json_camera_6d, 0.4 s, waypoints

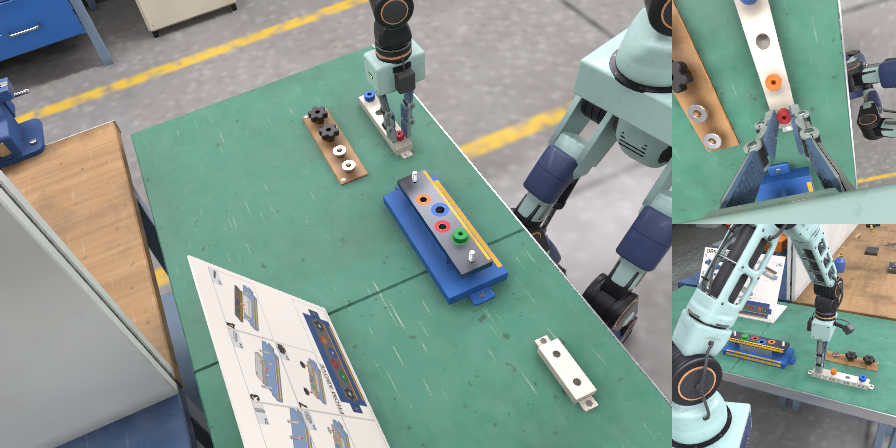R 126 -190 1145, 13 62 78, 92 -38 14, 19. Camera 841, -13 -61 -78
{"arm": {"position": [0.126, -0.190, 1.145], "rotation": [-0.380, -0.692, 0.614, 0.915, -0.378, 0.141], "gripper": 0.019}}

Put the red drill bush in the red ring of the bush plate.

{"arm": {"position": [0.123, -0.207, 1.096], "rotation": [-0.380, -0.692, 0.613, 0.915, -0.377, 0.141], "gripper": 0.000}}
